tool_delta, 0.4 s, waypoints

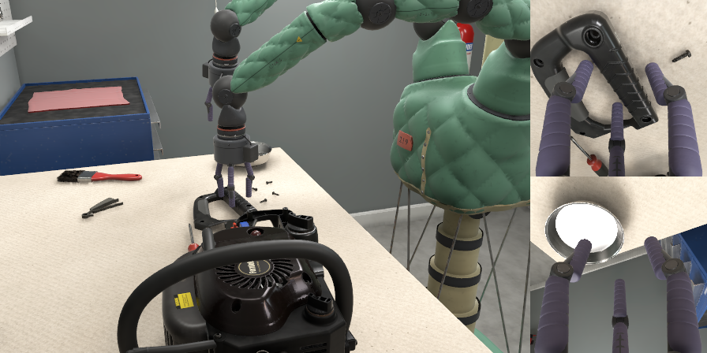R -117 346 1345, -8 97 21, -89 2 -45, 63. L -79 477 1095, 0 100 0, 89 0 45, 62. Camera 504, 0 36 93, 100 1 0

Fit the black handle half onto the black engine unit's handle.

R500500500500500500500 L500500504500500500460
